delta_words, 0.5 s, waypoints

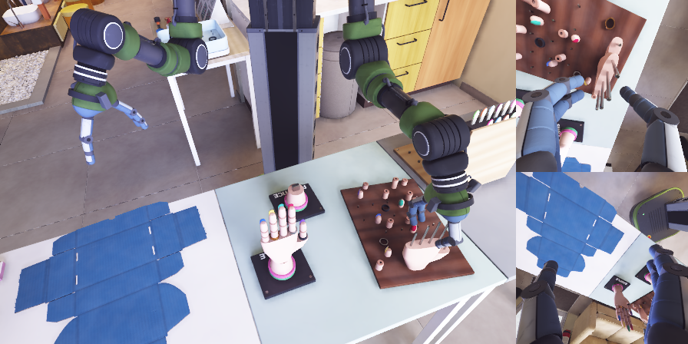R -377 439 576, 0 100 1, 57 0 82, 126, tips 0 -75 146, 12 74 147, -12 74 147. L 329 637 410, -2 100 4, 37 4 -93, 51, tips 0 35 145, 12 -34 146, -12 -33 147. Base. Camera 792, -7 71 70, 100 10 0

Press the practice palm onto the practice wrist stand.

R right 0 L right 6 down 21 near 1 tipaway 0t500501500i500501500m500500500 B500500500
